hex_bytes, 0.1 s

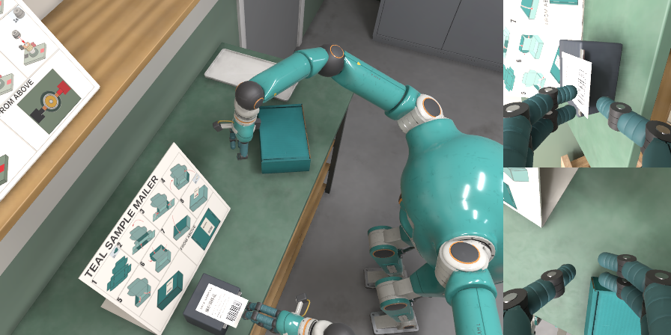R -76 1027 773, -18 98 2, -21 -5 98, 23, tips 0 -20 145, 12 19 147, -12 19 147. L -38 1106 316, -82 45 35, 42 89 -18, 20, tips 0 18 145, 12 -18 146, -12 -19 146. Base. Camera 1199, -3 82 57, 100 4 0

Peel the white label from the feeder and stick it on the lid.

800800800800800800D178008008008008008008008008008007F484F822802800E31800800800800800800800800800800800800
